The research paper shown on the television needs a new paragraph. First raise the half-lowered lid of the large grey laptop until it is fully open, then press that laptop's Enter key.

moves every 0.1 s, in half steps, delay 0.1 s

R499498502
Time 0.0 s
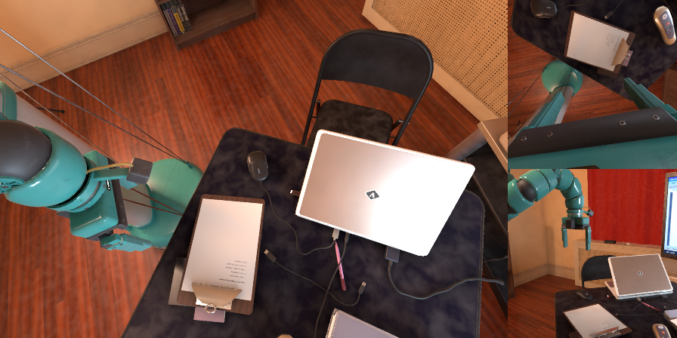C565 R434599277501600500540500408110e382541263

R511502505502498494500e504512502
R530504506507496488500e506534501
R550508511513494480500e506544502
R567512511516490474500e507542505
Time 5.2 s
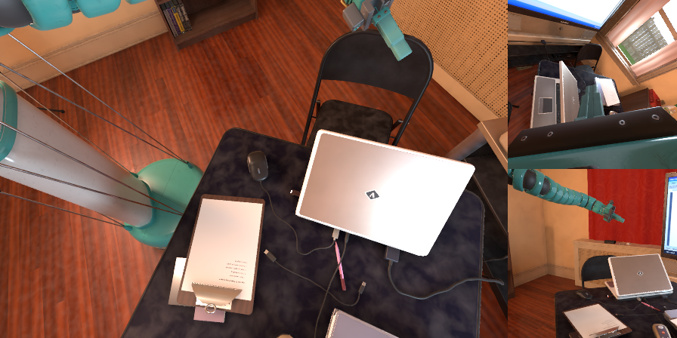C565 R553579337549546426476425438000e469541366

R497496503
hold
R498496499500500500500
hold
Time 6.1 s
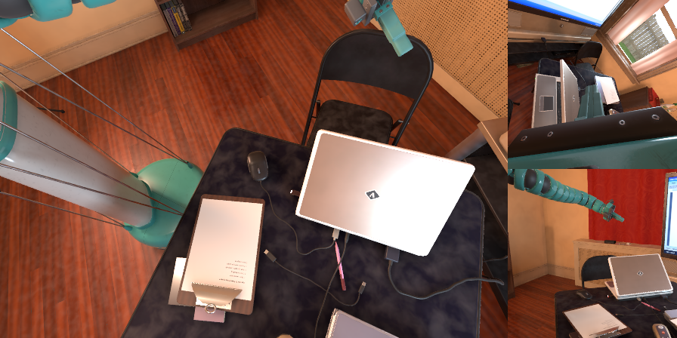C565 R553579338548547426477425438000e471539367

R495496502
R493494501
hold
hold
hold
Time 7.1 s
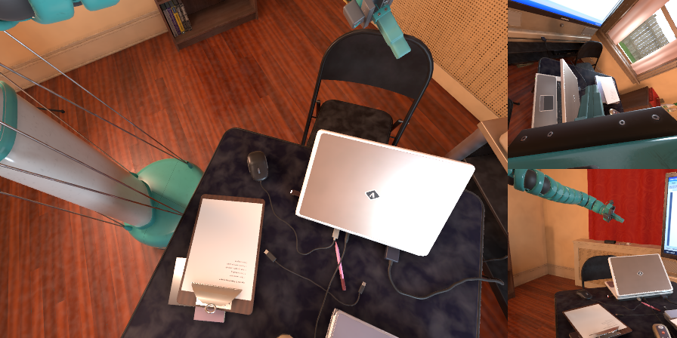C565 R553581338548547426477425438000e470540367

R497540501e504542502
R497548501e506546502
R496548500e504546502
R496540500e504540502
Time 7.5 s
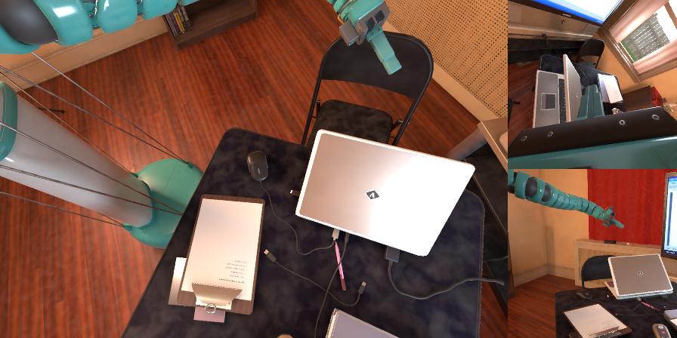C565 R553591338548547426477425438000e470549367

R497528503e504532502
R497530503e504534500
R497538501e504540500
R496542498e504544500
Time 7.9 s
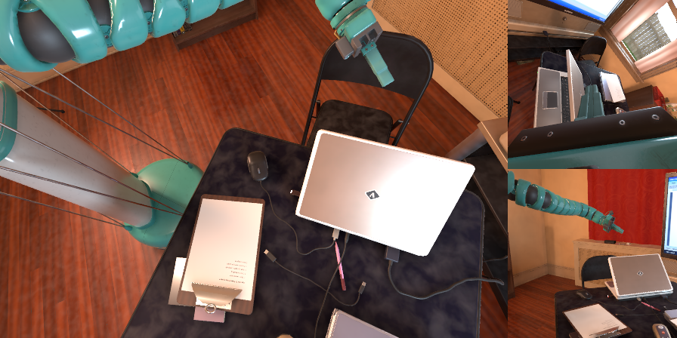C565 R553599338548547426477425438000e470557367

R496538500e502542501
R497532501e502536501
R497532501e504534500
R497538501e504540500
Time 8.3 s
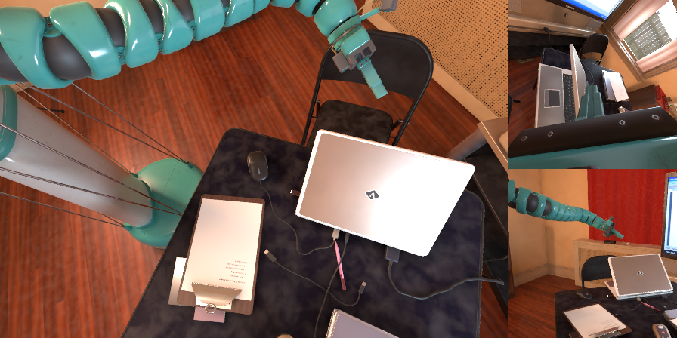C565 R553607338548547426477425438000e470565367

R496542500e503544499
R496542500e502544501
R497534501e504538502
R497534501e504538502
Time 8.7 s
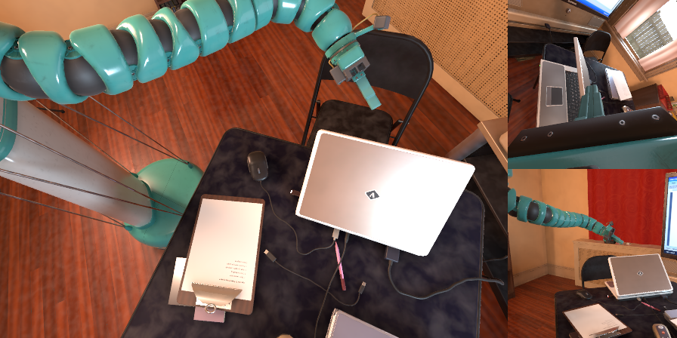C565 R553616338548547426477425438000e470574367

R497534501e502538501
R496536500e504538500
R497536501e502540501
R497538501e504540502
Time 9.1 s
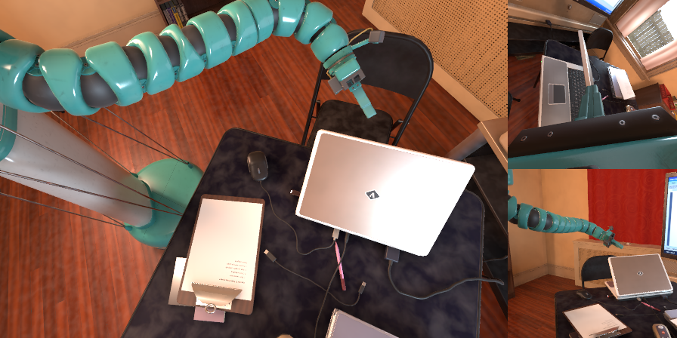C565 R553624338548547426477425438000e470582367

R497534501e504538502
R497532501e502536501
R496532500e503536499
R496530500e503534499
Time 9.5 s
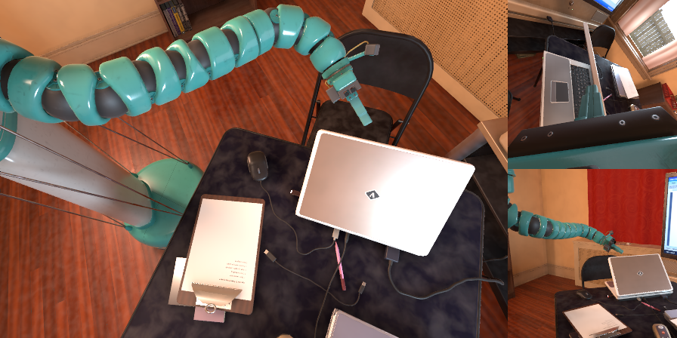C565 R553632338548547426477425438000e470590367

R497524501e503530499
R497512501e504520500
hold
hold
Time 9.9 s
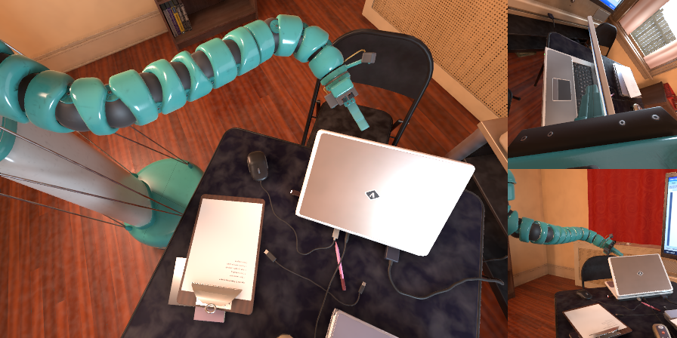C565 R553637338548547426477425438000e470597367

hold
R497500501
hold
hold
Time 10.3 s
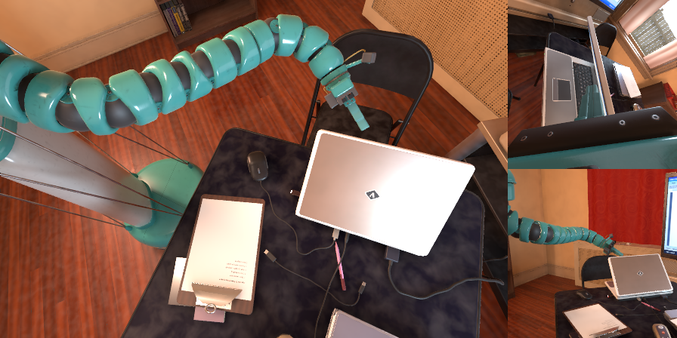C565 R553637338548547426477425438000e470597367

R504506491
R517514477
R526522465
R529524462502500501500
R523520462
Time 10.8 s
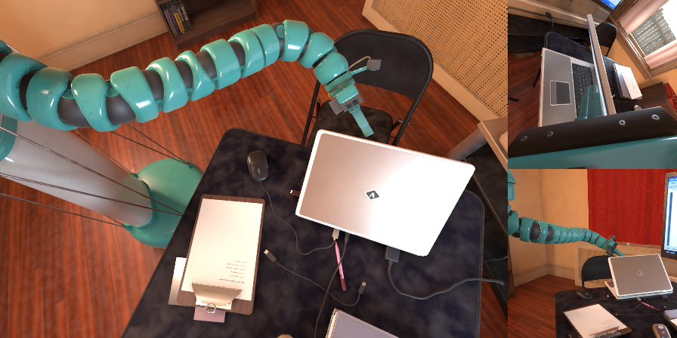C565 R556639334548547425476425438000e474597365

R515514465
R505498467
R493476466502502501500
R481458453504506502500
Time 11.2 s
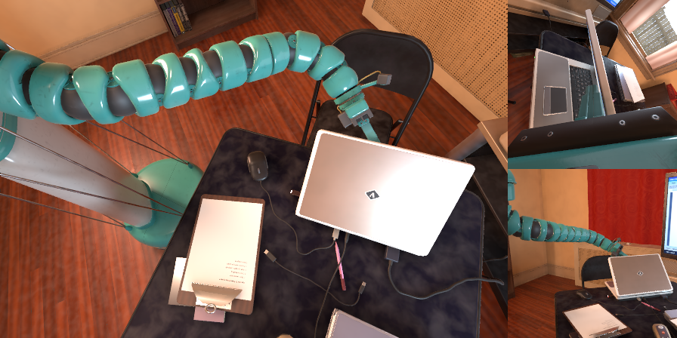C565 R560643327547548426477425438000e477597362

R476448440506508502500e491476444
R472446427506508502500e490474437
R470448418506510502500
R467454410507510503500
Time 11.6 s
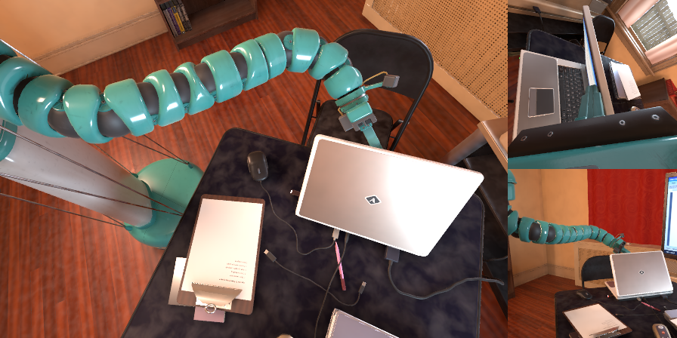C565 R556634317543551426475428436000e475593351

R466460407507510503500
R464470402506510502500
R465478400505510504500e490516452
R463488399507510505500e491526459
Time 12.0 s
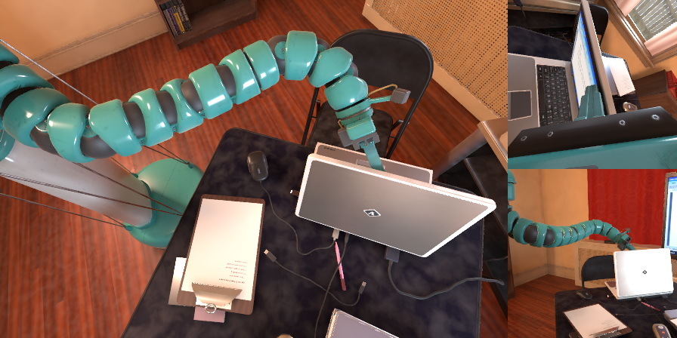C565 R550626300537557427472431433000e471590339

R465498400507510505500e496530463
R463508399505512504500
R464516402505510504500
R463524404507510505500
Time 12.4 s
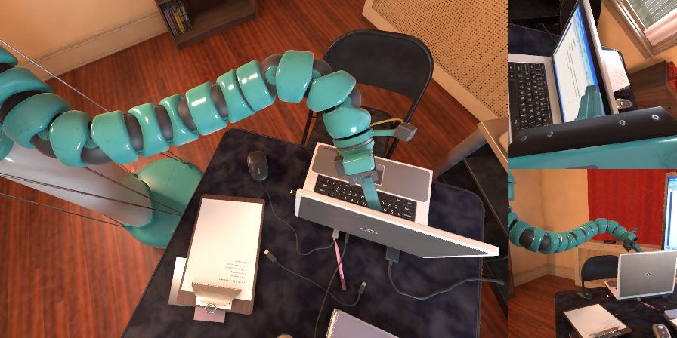C565 R543625280530562427470434431000e469595331

R463532408507510505500
R466540411507510505500
R466548416507510505500
R471550426507508505500
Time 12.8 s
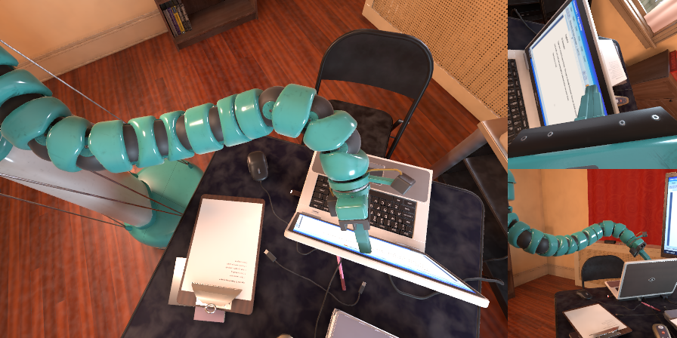C565 R536631261523566429467436430000e468598320

R472548438507508505500
R480538456506506502500
R484528471507504499500
R488516482
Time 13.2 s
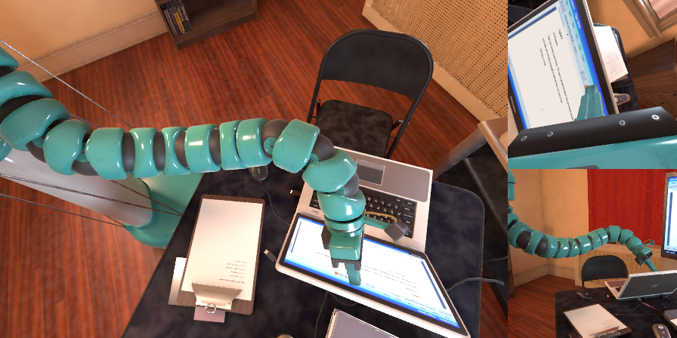C565 R532640248518570431465439429000e467602309

hold
hold
hold
R498496506495500502500
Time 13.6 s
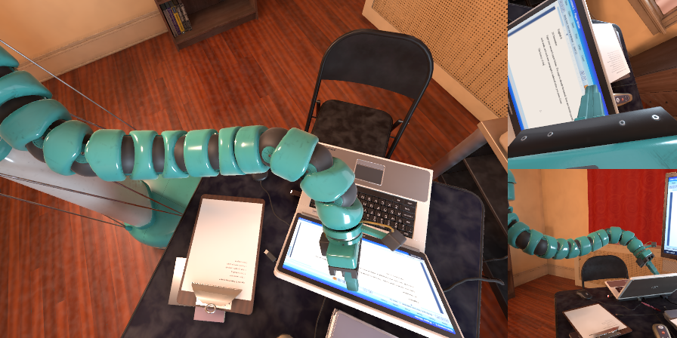C565 R531641247518571432464441428000e467602309

R499492517491500505500
R499506539496500505500
R499524563502498501500
R499544584506498501500e494518543
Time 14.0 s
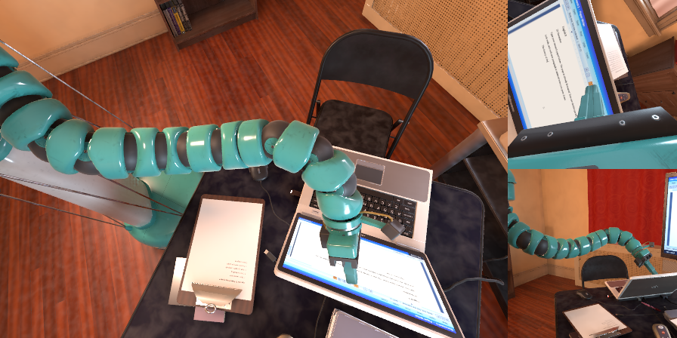C565 R531642252517570430466438430000e468603312

R499550593509498499500
R498552597511498500500
R496554601511498500500
R494554600509498499500
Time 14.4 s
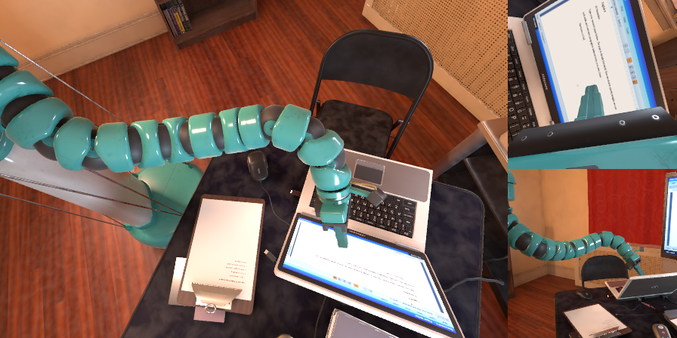C565 R532653272518574435467443425000e466608324

R494552600510498498500
R494550600512498498500
R493550602511498500500
R492550601511498500500e492512540
